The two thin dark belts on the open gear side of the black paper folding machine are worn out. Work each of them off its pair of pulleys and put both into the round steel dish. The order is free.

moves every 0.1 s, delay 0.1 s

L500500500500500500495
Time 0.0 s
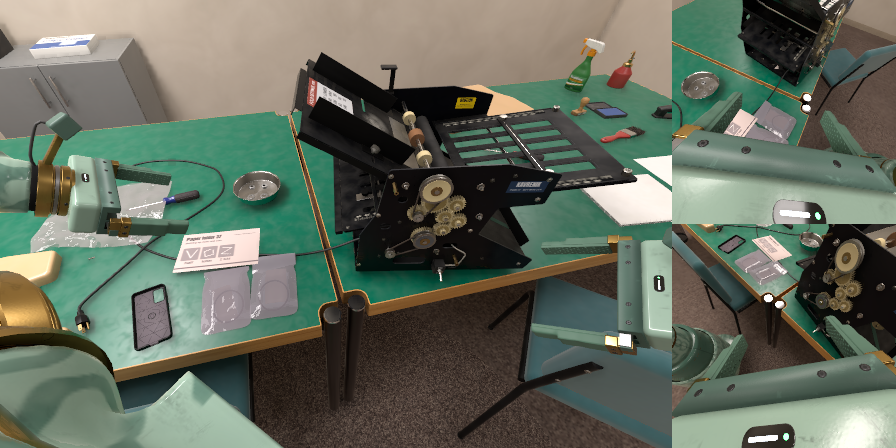C546 R569593309436561547537472588110e614583215 L437584343570554546551507414109e385585254

L507503499501500499500
L517508499502499496491
R500499499 L528513499504498493500
L539517498505498492490
L545519498507497491500
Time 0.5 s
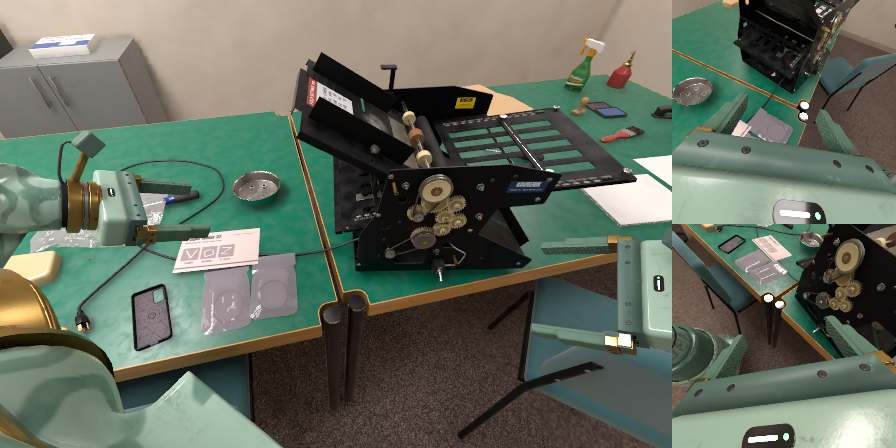C546 R569593309436561546537472588110e615583215 L449590342573546550553507416086e392593251

L547518499509495490489
L547515500510494490500e547533482
L547513501511493490489e554530480
L545511502512492491500e556524479
L543508503513492492489e556518479
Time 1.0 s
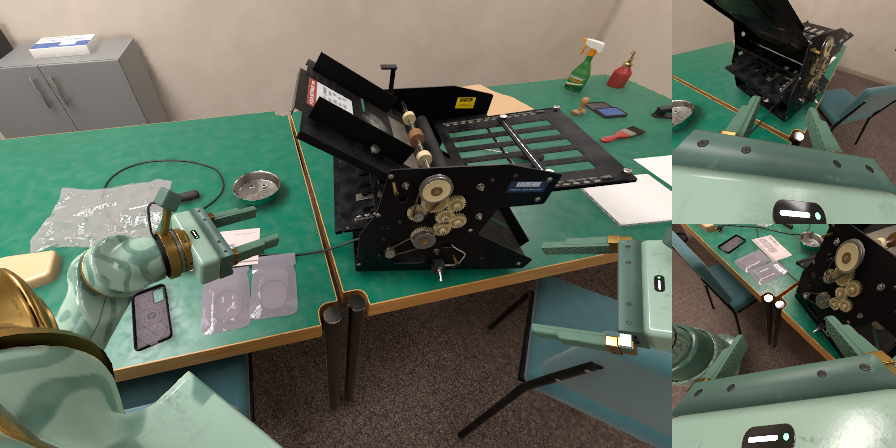C546 R569593309436561546537472588110e614583215 L475599343573521565565512425065e418610241

L541506504514491493500
L539505504513490493489
L536504504513490493500e527503491
L535502504514491493488e509502502
L531501504512491495500e497504512
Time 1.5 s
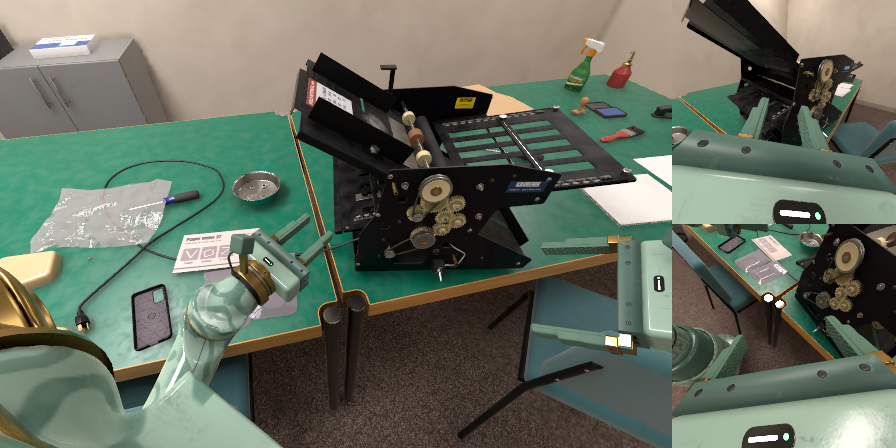C546 R569593309435561546537472588110e614583215 L496601346561492579579520442031e438614236

L526501504509492496500e473504532
L523502503508493496500e463503546
L513504502505495498500e474501538
L504500500503498499500e486499521
L501500500501499500488e490498514
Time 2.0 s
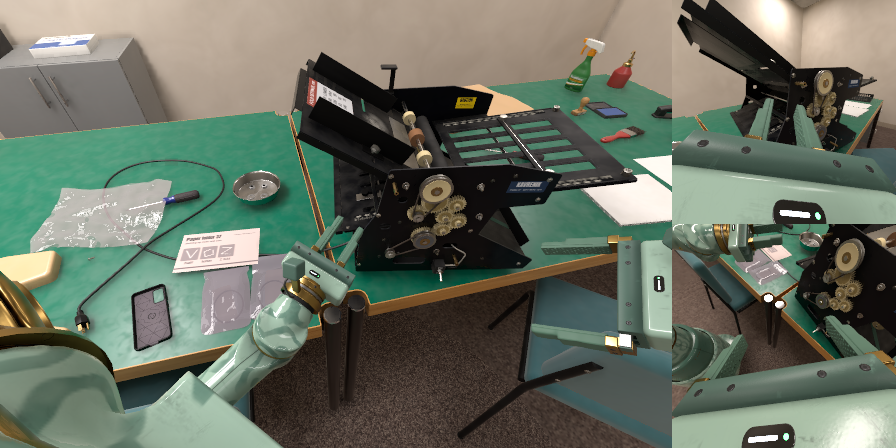C546 R569593309435561546537472588110e614583215 L507601348551478583586522453031e426615252

L513499503504496498500e504503521
L529499508509492495500
L540500511508491494500
L545502511502493494500
L539505509494497494500
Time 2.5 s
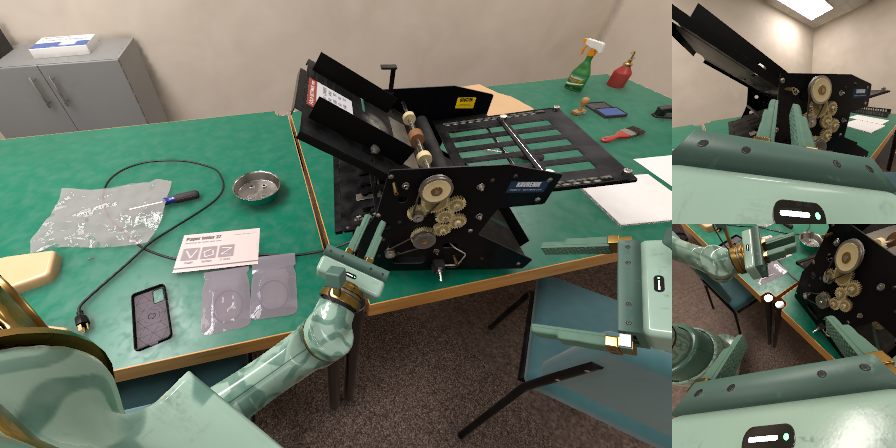C546 R569593309436561546537472588110e614583215 L523602352538467586592518467019e443618263

L528509507487502495500
L518511505484504497500
L512510503486504498500e517499487
L507507501490503499500e509499493
L504504501493502499500e503500498
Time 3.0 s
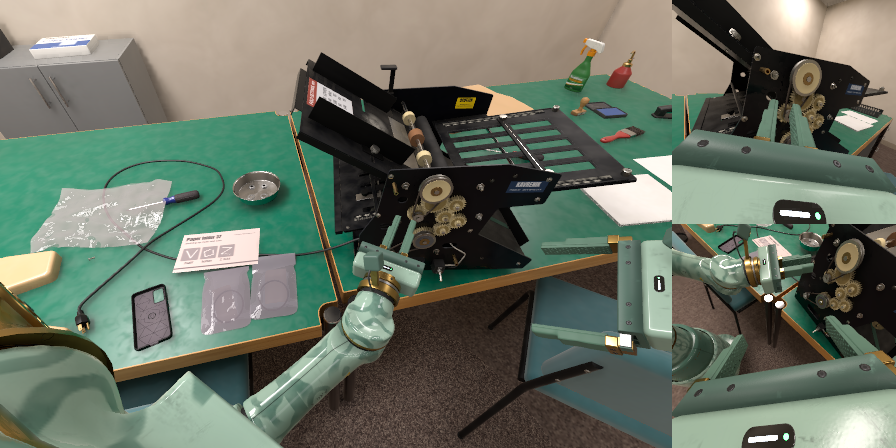C546 R569593309435561546537472588110e614583215 L534607355541486590591503460019e456619259

L501502501496501499500
L500501500498501500500
hold
hold
hold
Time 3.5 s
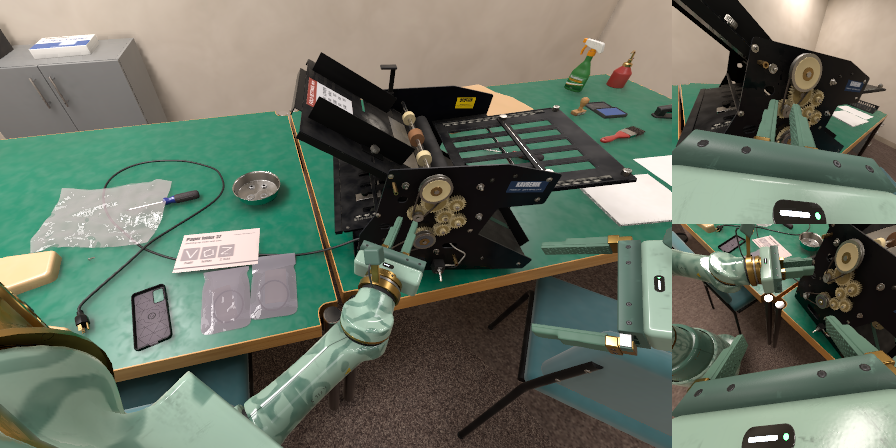C546 R569593309435561546537472588110e614583215 L534607355542488590591502458019e456618259

L504500508
L509500515
L510500516
L508500515
L505499512
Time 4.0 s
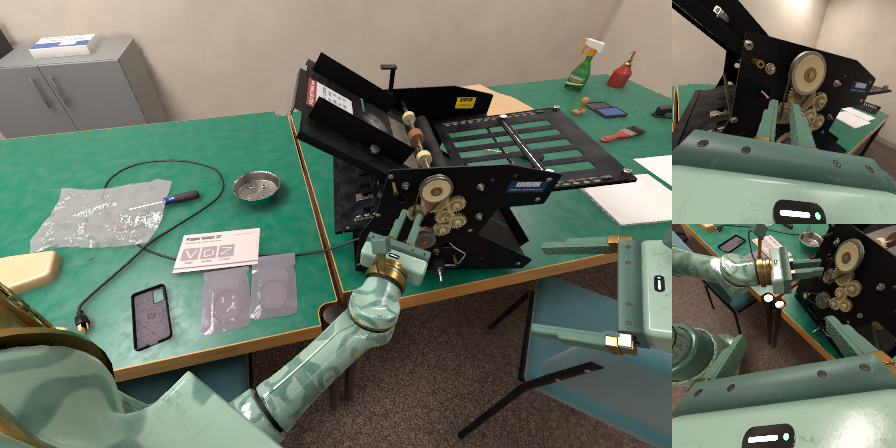C546 R569593309435561546537472588110e614583215 L538608362542488590591502458019e460618265

L504498510
L504498509500499500500
L503498508
L501500504
L500500501
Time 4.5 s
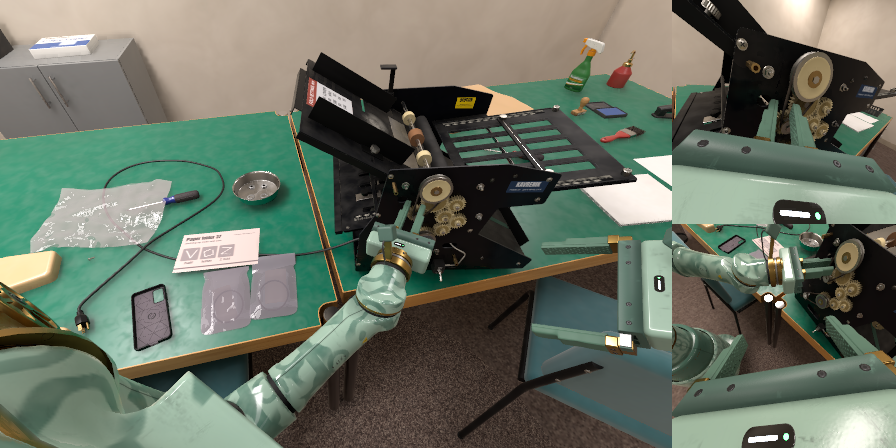C546 R569593309435561546537472588110e614583215 L540607366541488591591502459019e463617269

hold
L500499500500500500482
hold
hold
hold
L500499498
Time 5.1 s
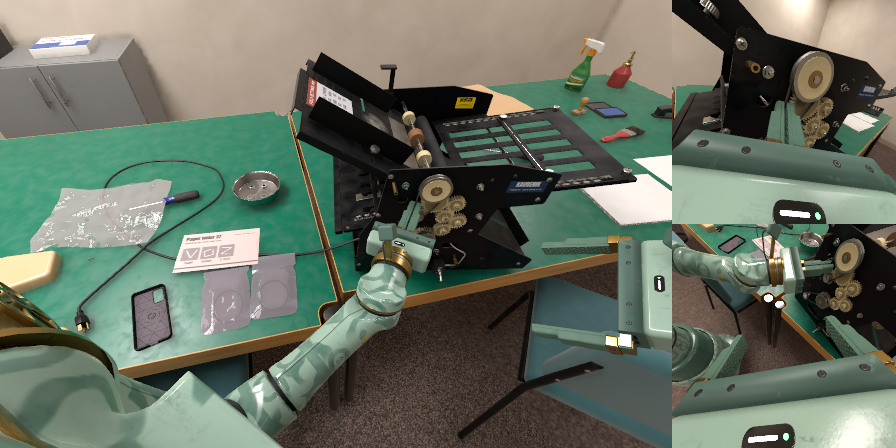C546 R569593309435561546537472588110e614583215 L540607366541488591591502459003e463617269

L500500495
L499501492
L499502490
L500503488
L501506489
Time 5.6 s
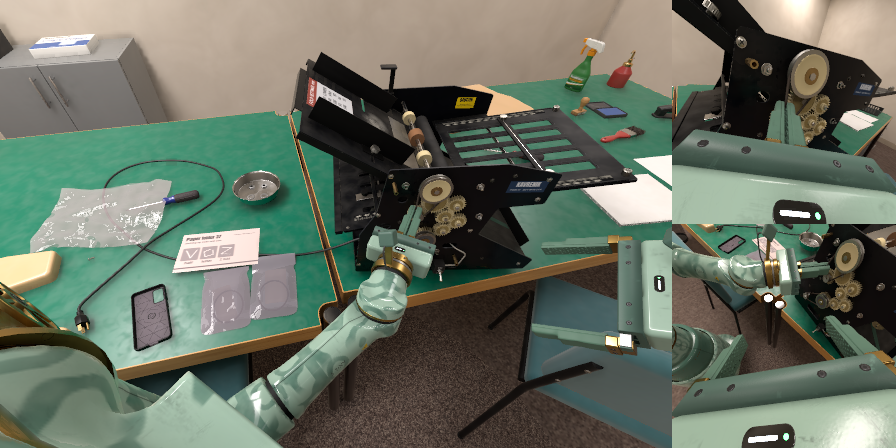C546 R569593308435561546537472588110e614583215 L540608362540488591591502460003e462617266

L501510490500501500500
L500513492
L500515494
L503516494
L505515494
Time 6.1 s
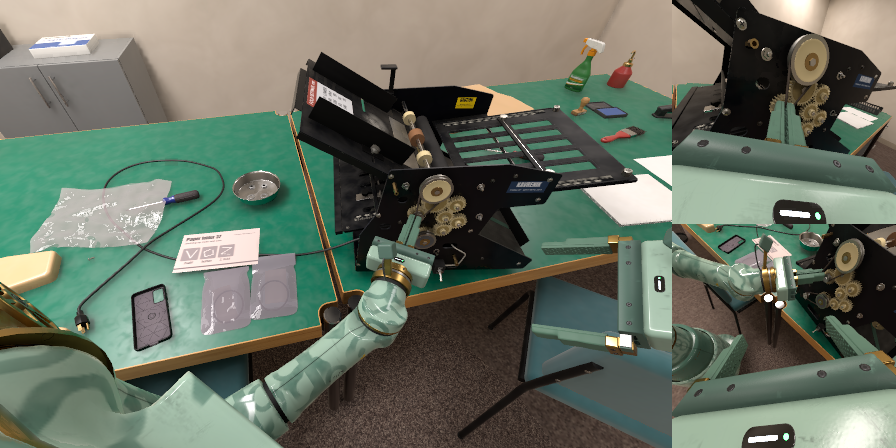C546 R569593308435561546537472588110e614583215 L541614361541487590591502459003e461618268

L506512494499501501500
L507508494499502501500
L506499495499503500500
R500500501 L506492496499504500500
L504485497499506501500
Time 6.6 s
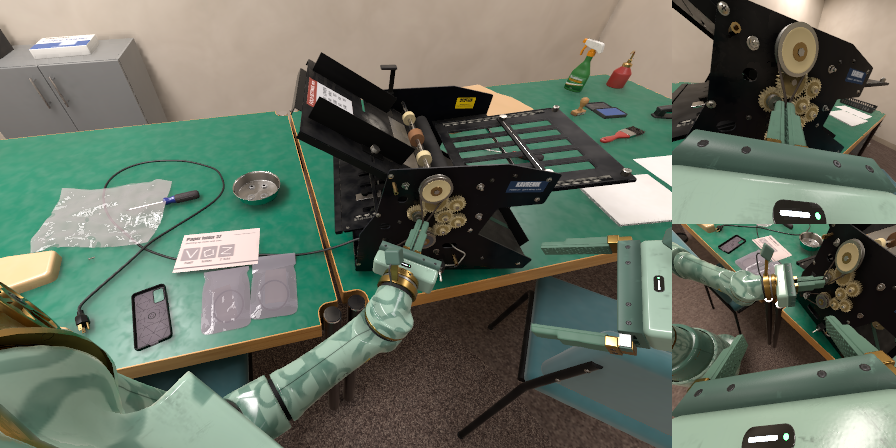C546 R569593309435561546537472588110e614583215 L545612360546487588589502454003e461617269

L501479497499506501500
L501475497500506500500
L502474498500506500500
L503474498500506499500
L503475497501506499500
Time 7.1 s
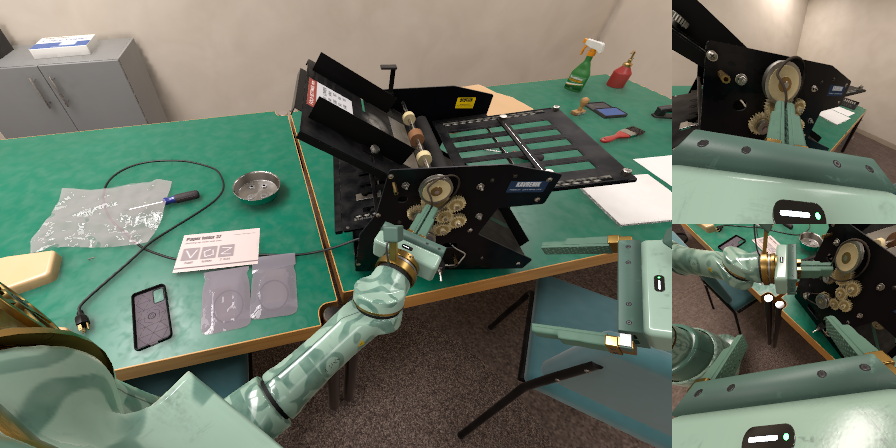C546 R569593309435561546537472588110e614583215 L546600359554487583584501445003e460618269

L503477494501506500500
L502480489500506500500
L500486481500505500500
L498494474500504500500
L497498476500503500500
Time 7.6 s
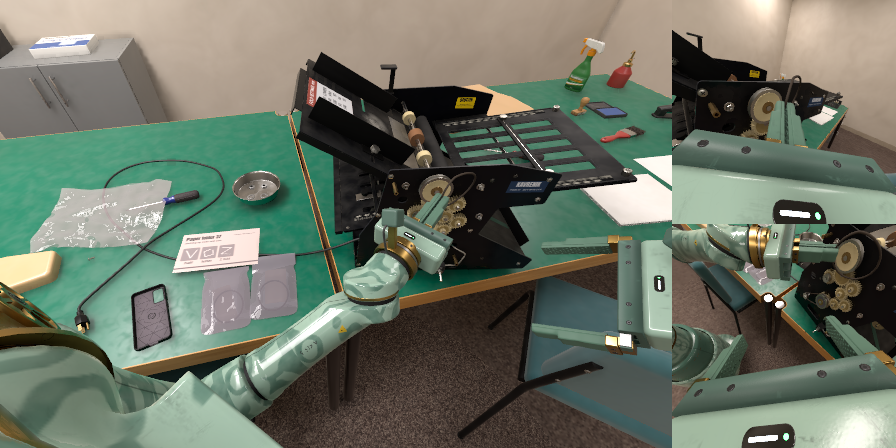C546 R569593309435561546537472588110e614583215 L547591350562487577578501437003e452618273

L498498483500503500500
hold
L500500498
hold
hold
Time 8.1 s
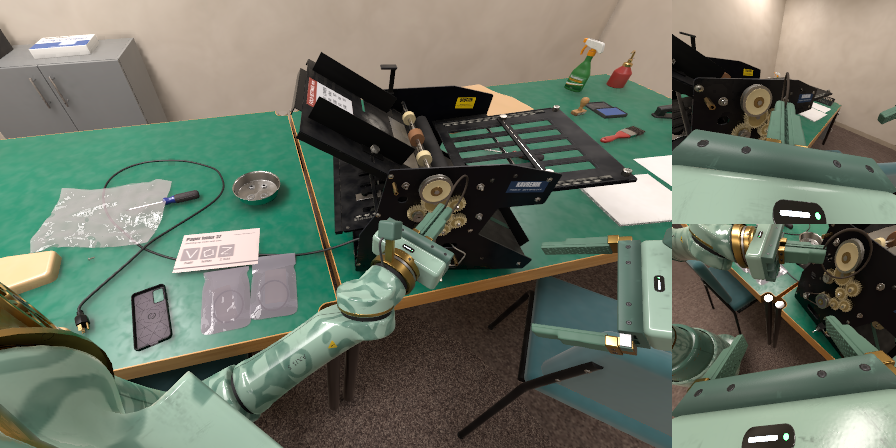C546 R569593309435561546537472588110e614583215 L546590346564487575576502435003e449618272

hold
hold
hold
hold
hold
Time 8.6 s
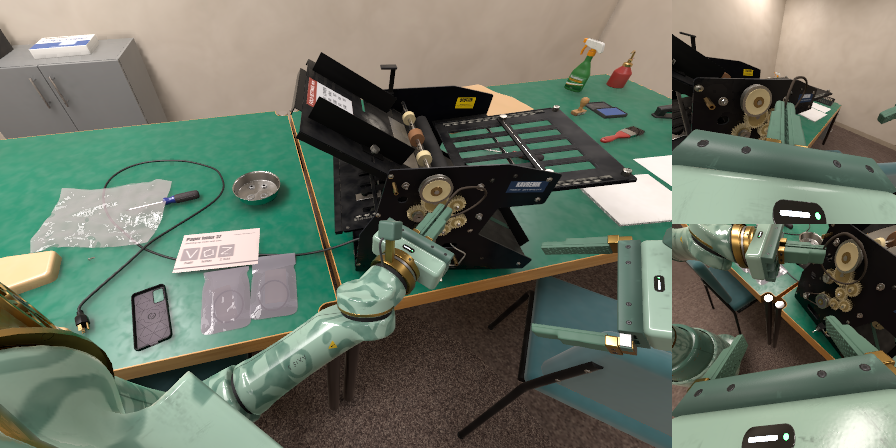C546 R569593309435561546537472588110e614583215 L546590346564487575576502435003e449618272

hold
hold
hold
hold
hold
